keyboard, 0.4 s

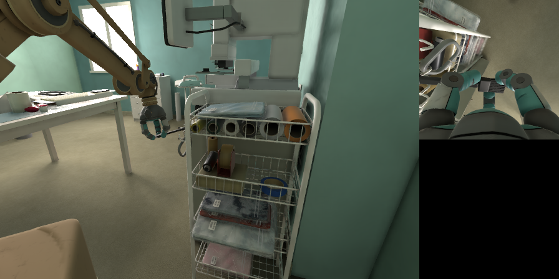R -215 277 777, 18 97 -15, -91 22 35, 32, tips 0 -27 119, 20 12 119, -26 15 120. Camera 1121, 0 36 93, 100 0 0

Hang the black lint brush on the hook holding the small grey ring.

> d2 f18 e1 l2 x15
